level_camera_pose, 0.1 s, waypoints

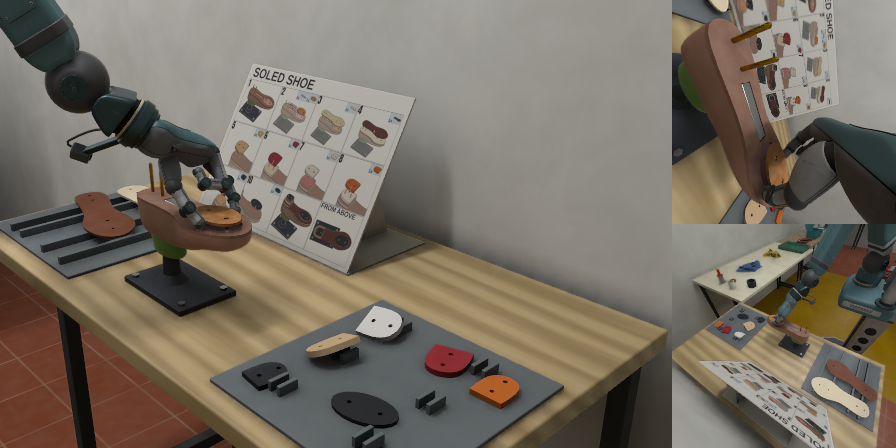R -161 371 963, 43 82 -38, 67 -1 74, 29, tips 15 17 124, 15 78 125, 7 45 63. Base. Camera 1306, 0 37 93, 100 0 0
R460593491543582462567499574029t500500500i500500500m500500500 B500500500

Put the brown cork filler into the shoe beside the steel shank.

R460593491543582462567499574033t500496500i500504500m500499500
